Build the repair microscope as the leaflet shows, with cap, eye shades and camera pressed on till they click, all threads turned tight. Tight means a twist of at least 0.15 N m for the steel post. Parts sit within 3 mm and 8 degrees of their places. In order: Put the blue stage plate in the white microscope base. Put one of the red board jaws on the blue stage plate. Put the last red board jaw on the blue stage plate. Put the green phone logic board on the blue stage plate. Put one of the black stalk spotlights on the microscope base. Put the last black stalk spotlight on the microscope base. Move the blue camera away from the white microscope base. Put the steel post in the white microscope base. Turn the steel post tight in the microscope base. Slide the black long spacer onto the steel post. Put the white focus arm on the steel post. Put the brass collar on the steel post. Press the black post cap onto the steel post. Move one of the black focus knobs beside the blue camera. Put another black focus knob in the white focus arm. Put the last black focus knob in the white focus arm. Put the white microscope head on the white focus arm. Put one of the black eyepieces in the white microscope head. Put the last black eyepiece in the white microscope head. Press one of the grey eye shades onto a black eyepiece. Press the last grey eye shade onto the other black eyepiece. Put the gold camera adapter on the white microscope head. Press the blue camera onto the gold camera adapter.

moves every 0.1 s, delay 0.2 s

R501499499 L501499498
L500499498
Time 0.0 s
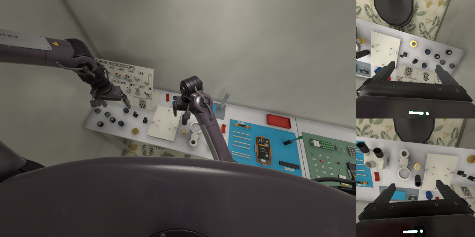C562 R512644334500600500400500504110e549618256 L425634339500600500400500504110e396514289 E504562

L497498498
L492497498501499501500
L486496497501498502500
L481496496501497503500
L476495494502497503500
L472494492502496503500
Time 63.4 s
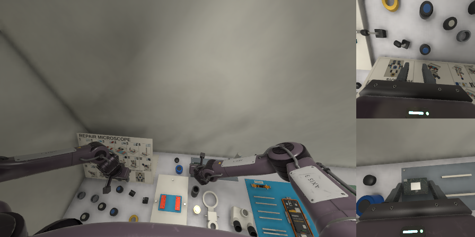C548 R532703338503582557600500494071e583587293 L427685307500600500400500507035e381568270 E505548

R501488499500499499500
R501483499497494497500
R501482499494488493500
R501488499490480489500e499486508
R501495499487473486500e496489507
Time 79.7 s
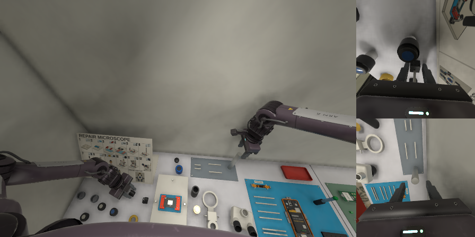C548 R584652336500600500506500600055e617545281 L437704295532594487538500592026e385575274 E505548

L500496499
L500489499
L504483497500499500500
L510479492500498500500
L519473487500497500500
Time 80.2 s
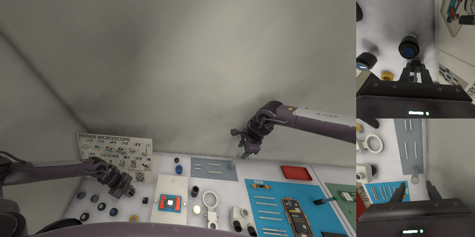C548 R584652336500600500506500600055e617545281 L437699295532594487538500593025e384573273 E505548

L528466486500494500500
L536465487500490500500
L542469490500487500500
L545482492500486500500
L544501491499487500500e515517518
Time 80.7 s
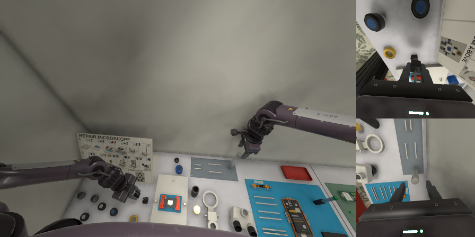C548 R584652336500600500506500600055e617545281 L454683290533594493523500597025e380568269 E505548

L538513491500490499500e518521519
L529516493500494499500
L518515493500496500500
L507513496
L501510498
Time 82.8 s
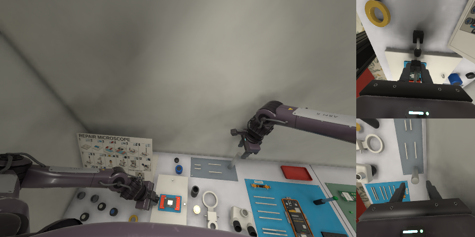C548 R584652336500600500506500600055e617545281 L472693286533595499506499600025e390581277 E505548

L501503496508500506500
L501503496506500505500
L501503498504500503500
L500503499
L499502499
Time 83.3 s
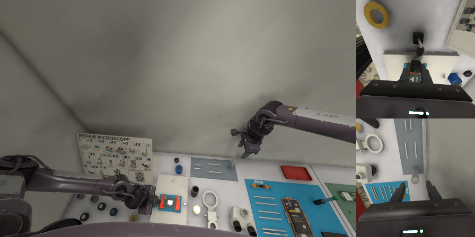C548 R584652336500600500506500600055e617545281 L473694285523597510507488599025e392584277 E505548

L499501500
L498500501
L496500503
L496501504
L496501504
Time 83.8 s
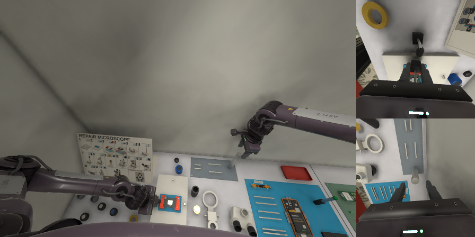C548 R584652336500600500506500600055e617545281 L472695286523597510507488599025e391584277 E505548

L496500504500500499500
L495501505498499499500
L496501504497499497500
L496502503496500496500
L498503502495500496500
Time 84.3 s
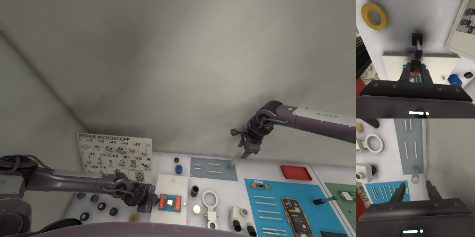C547 R583652337500600500506500600055e616545282 L471695286527596506507492599025e390583277 E505548

L499503501495500496500
L499503500497500497500
L500503499
L500504499500499500500
L500504499
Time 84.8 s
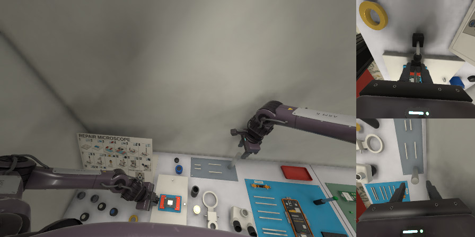C548 R584652336500600500506500600055e617545281 L472697286533594498506499600025e391583277 E505548

L500503499
L500503499
L500502499
hold
hold
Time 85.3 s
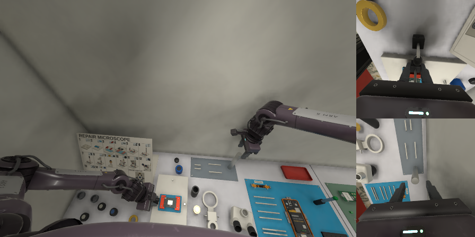C548 R584652336500600500506500600055e617545281 L472699286534594498506500600025e391584277 E505548

L500501499500501500512
hold
hold
hold
hold
hold
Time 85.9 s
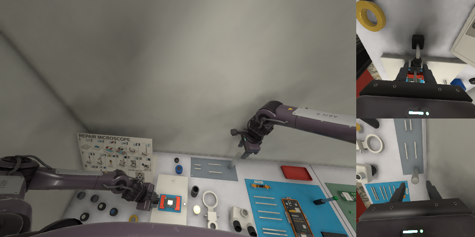C548 R584652336500600500506500600055e617545281 L472699286534594498507500600037e391584277 E505548

L499497499
L497493499
L495487500
L493480500
L491474500e488482497
L489471500e487479495
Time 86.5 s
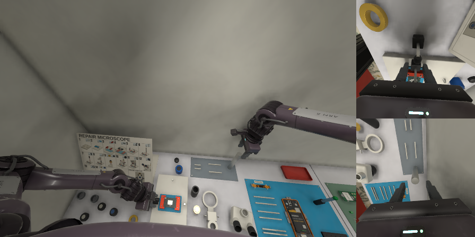C548 R584652336500600500506500600055e617545281 L470695286534594498507500600037e388581275 E505548

L490476500
L494488500500499502500
L493498499500499507500
L484500500500499516500
L478501502501498521500
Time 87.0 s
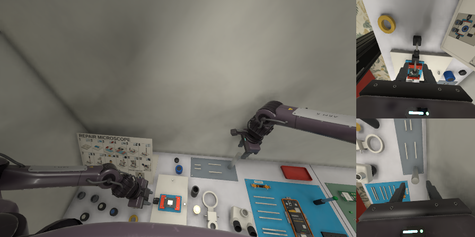C548 R584652336500600500506500600055e617545281 L466684286531595498506500600037e384574274 E505548

L480505502502498520500
L485508501502499515500
L492509500501499508500
L497507498
L499504498
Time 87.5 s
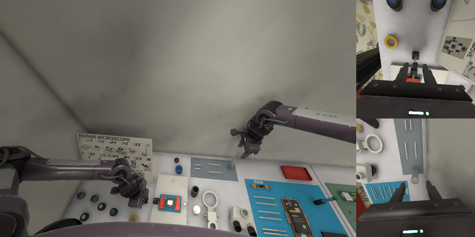C548 R583652336500600500506500600055e616545281 L457687287501600500503500600037e391579281 E505548

hold
hold
hold
hold
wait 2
L500504499500500500509
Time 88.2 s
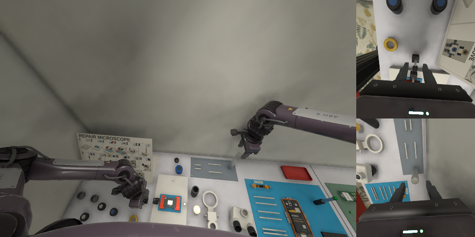C548 R584652336500600500506500600055e617545281 L456688287500600500503500600037e391579281 E505548

L500511499
L499518499
L499523500e508508504
L499524500
L499522499
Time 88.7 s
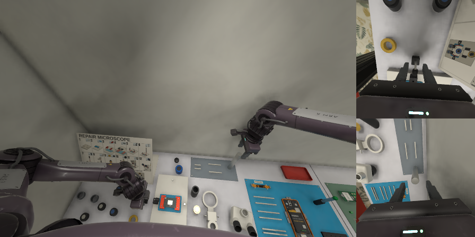C548 R584652336500600500506500600055e617545281 L456696287500600500503500600046e394582282 E505548

L500518498
L500513499
L500506499
hold
hold
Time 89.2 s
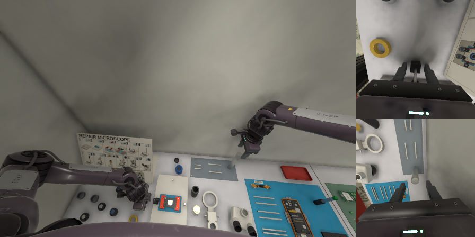C548 R584652336500600500506500600055e617545281 L456705287500600500503500600046e397586282 E505548

L500499500500500500460
L500500500500500500460
L500500499500500500460
hold
L499499499
L499499499501500500468
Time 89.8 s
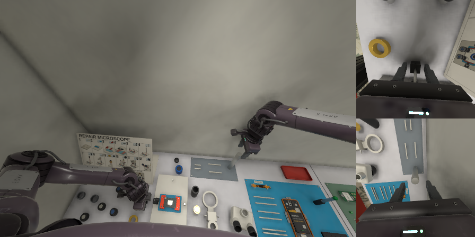C548 R584652336500600500506500600055e617545281 L456705287500600500503500600026e397587282 E505548

hold
hold
L500499499
L500493499
L500486498500501500500
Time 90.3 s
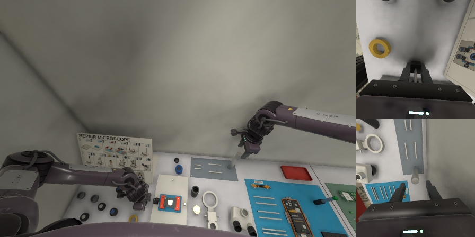C548 R584652336500600500506500600055e617545281 L456704287499600500503500600025e397586282 E505548

L500481492500508500500
L501478483500517500500
L506479477500527500500e499490506
L511481476500534500500
L517485481499536500500
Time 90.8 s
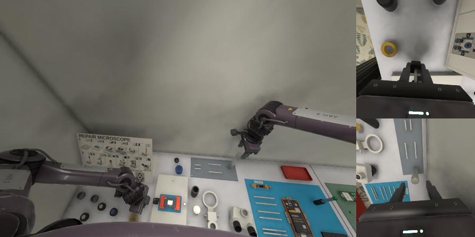C548 R584652336500600500506500600055e617545281 L458695281500600501527499596025e394582282 E505548

L521490485499537500500
L523494490500537500500
L525495493500537500500e530504523
L526496495500537500500e535503524
L526498497500537500500
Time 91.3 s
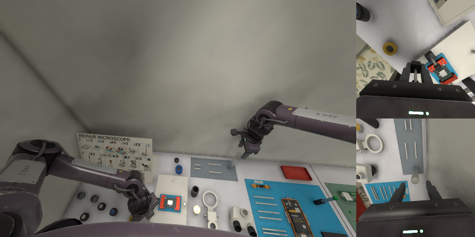C548 R584652336500600500506500600055e617545281 L470689274500600500583500555025e404583292 E505548

L526499499500537500500
L527499501500537500500
L526499502500537500500
L525500503500536500500
L524500504500537500500e536492514
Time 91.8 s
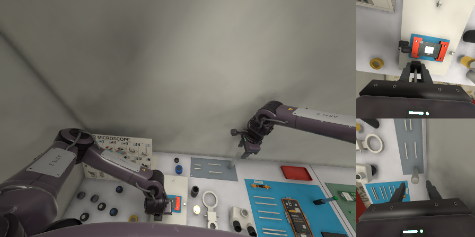C548 R583652336500600500506500600055e616545281 L485689275500600500598500480025e423584302 E505548

L524499505500537500500
L523499505500537500500
L523500505500537499500
L522499506500537499500
L520499507500537500500
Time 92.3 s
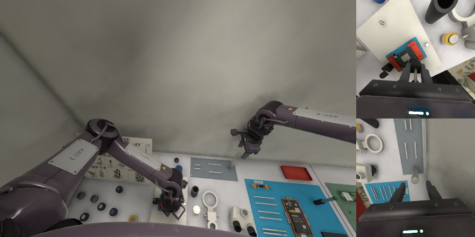C548 R583652336500600500506500600055e616545281 L498689278500600500566500425025e442580308 E505548

L518498507500535500500
L516498507500532500500
L514499506500528500500
L510501504500522500500e509500499
L506505502500514499500e502506497
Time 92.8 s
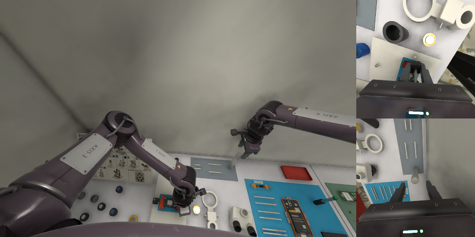C548 R583652336500600500506500600055e616545281 L508689282499600500508500400025e456574310 E505548

L502509501500508499500e502507497
L500509500e501507497
L500507499e498510496
L500505499e496510496
L499504499e496508497
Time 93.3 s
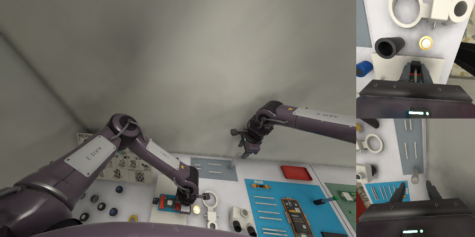C548 R583652336500600500506500600055e616545281 L510693283500600500494500400025e456578309 E505548

L498502499500500500500e497505498
L498500499
hold
hold
hold
hold
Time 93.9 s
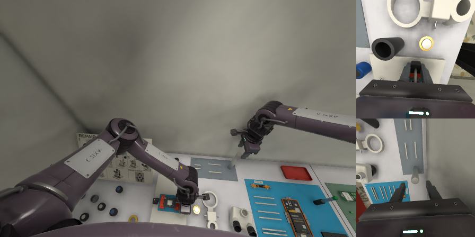C548 R583652336500600500506500600055e616545281 L510694283500600500494500400025e455580308 E505548

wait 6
L498500499
hold
hold
hold
L499499498502500498500
L498500498504500495500
L496500498506500493500e484502501
L496501498506500493500e481506499
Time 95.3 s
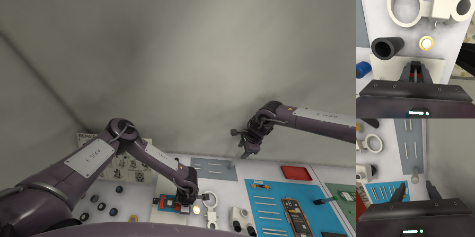C548 R583652336500600500506500600055e616545281 L509694283502600502493502400025e453580308 E505548

L497502497505500494500e483507498
L498503497504500495500
L498503498e490506497
L499502499501500499500e490507496
L500502500e492506497
